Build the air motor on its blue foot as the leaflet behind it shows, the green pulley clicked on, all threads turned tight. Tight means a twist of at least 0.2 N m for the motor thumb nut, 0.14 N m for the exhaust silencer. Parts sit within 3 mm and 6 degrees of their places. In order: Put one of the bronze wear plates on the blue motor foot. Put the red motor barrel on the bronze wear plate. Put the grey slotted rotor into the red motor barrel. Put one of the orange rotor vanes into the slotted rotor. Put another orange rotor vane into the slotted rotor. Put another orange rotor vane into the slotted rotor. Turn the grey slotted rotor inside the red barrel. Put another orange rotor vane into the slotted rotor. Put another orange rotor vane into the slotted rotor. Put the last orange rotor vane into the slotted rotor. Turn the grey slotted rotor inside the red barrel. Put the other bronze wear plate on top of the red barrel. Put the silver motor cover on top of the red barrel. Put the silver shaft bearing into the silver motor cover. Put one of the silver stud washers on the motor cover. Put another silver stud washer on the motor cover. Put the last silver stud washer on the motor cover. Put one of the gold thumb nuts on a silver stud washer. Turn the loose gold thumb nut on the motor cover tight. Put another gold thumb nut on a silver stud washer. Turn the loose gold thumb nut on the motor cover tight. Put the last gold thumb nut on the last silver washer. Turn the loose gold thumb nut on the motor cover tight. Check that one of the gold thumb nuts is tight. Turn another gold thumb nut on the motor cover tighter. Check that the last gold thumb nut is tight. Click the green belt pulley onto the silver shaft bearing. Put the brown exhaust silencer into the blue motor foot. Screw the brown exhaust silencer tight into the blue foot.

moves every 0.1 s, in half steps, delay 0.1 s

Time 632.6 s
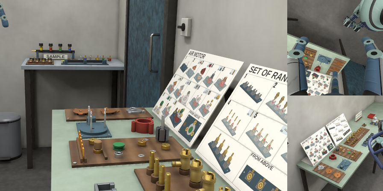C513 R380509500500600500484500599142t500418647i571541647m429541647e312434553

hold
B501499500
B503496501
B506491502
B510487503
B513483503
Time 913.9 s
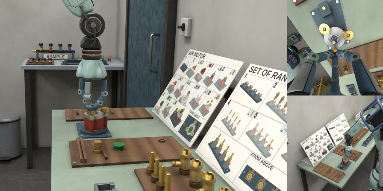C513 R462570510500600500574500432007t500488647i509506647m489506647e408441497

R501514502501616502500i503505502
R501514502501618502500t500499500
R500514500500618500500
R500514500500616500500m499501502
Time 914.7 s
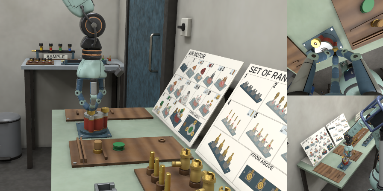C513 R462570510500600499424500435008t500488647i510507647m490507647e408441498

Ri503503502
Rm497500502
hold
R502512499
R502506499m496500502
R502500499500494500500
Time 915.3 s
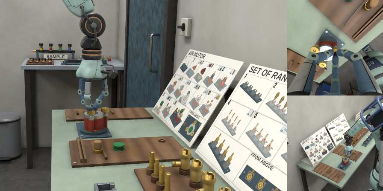C513 R462570511500600500409500460008t500488647i510506646m491506646e408441498

R500500500500456500500
R500500500500414500500i502501501
R500500500500394500500i499498499
R500500500500388500500i498497499m499502500
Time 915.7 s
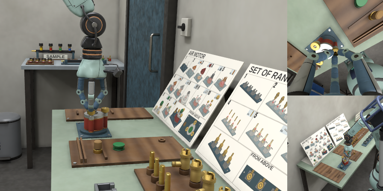C513 R462570510500600499426499432011t500488647i513509648m488505648e408441498

R500502500502388499500
R500502500502386499500i498499499m500501499
R499500498500388500500m501501499
R499500498500388500500
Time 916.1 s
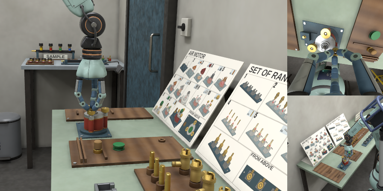C513 R462570511500600500502500400010t500488647i511506647m488506647e408441497

R500500500500388500500m502500500
R500502500500388500500
R500502500500388500500
R500500500500386500500
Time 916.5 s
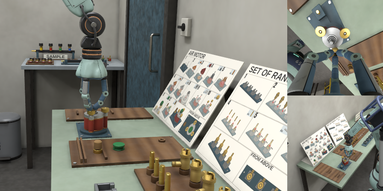C513 R462570510500600500576500435009t500488647i510506647m489506647e408441497

R500500500500388500500
R500500500500388500500
R500500500500388500500
R500500500500388500500
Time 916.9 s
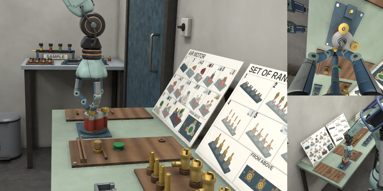C513 R462570510500600500599500514008t500488647i510506647m490506647e408441497

R500500500500388500500
R500500500500388500500
R500500500500386500500
R500500500500386500500
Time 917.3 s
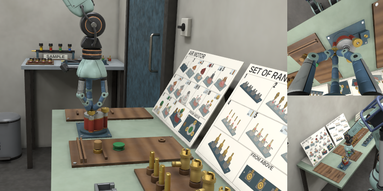C513 R462570510500600500556500583008t500488647i510506647m490506647e408441497

R500502500500388500500
R500502500500390500500
R500500500500388500500
R500500500500386500500
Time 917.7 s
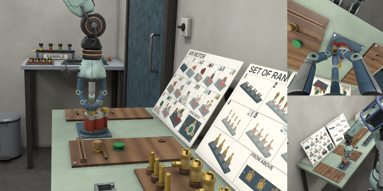C513 R462570510499600500475500597008t500488647i510506647m490506647e408441497

R500500500500386500500
R500500500500388500500
R500500500500388500500
R500500500502396499500
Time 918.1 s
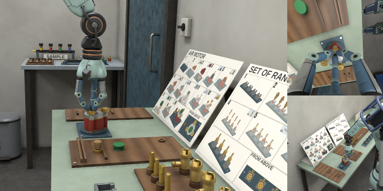C513 R462570510499600499410499544008t500488647i510506647m490506647e408441498

R500506500502438499500
R500512500500486500500
R500512500500542500500
R502512499500590500500
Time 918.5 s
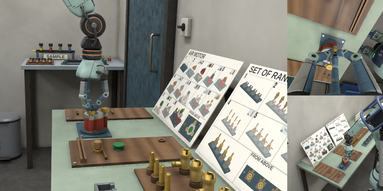C513 R462570510500600500400500498008t500488647i510506646m490506646e408441498

R502512499498610501500
R500512500498616501500m499500501
R500512500500614500500i500501501
R500512500500614500500
